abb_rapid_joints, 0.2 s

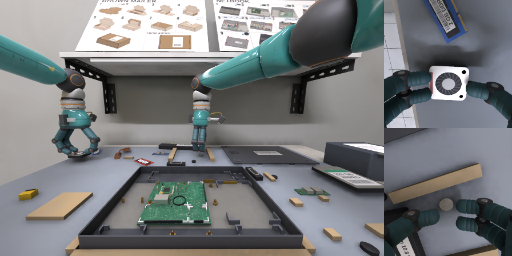R joints 115 26 -86 43 99 -83 -123, 647 -34 830, 0 0 -100, -97 26 0, 18, tips 0 -18 129, 12 17 130, -12 16 130. L joints 113 72 -99 71 -72 74 -74, 603 376 832, 0 -1 -100, -8 -100 1, 39, tips 0 29 130, 12 -27 131, -12 -27 131. Torso joints 391. Base. Head 0 8. Camera 189 0 977, 99 0 -14, 0 -100 0
T_ROB_R: MoveAbsJ [115.3,25.6,-85.8,43.1,99.3,-83.1,-123.3], vmax, fine, tool0;
T_ROB_R: g_MoveTo 18.0;
T_ROB_R: Set_thumb [0.0,-18.4,129.4];
T_ROB_R: Set_index [11.5,17.0,130.3];
T_ROB_R: Set_middle [-11.5,16.5,130.3];
T_ROB_L: MoveAbsJ [112.8,72.2,-99.5,71.4,-72.2,73.5,-74.5], vmax, fine, tool0;
T_ROB_L: g_MoveTo 38.9;
T_ROB_L: Set_thumb [0.0,29.3,130.0];
T_ROB_L: Set_index [11.5,-26.7,130.7];
T_ROB_L: Set_middle [-11.5,-26.6,130.9];
Set_torso [391.4];
Set_base [0.0,0.0,0.0];
Set_head [-0.1,7.9];

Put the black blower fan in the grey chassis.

T_ROB_R: MoveAbsJ [115.3,25.5,-85.8,43.0,99.3,-83.1,-123.4], vmax, fine, tool0;
T_ROB_R: g_MoveTo 18.1;
T_ROB_R: Set_thumb [0.0,-18.4,129.2];
T_ROB_R: Set_index [11.5,17.3,130.4];
T_ROB_R: Set_middle [-11.5,16.8,130.4];
T_ROB_L: MoveAbsJ [114.5,72.7,-99.2,74.5,-72.7,74.7,-71.6], vmax, fine, tool0;
T_ROB_L: g_MoveTo 24.0;
T_ROB_L: Set_thumb [0.0,22.4,127.1];
T_ROB_L: Set_index [11.5,-21.7,128.7];
T_ROB_L: Set_middle [-11.5,-21.6,129.1];
Set_base [0.0,-0.1,0.0];
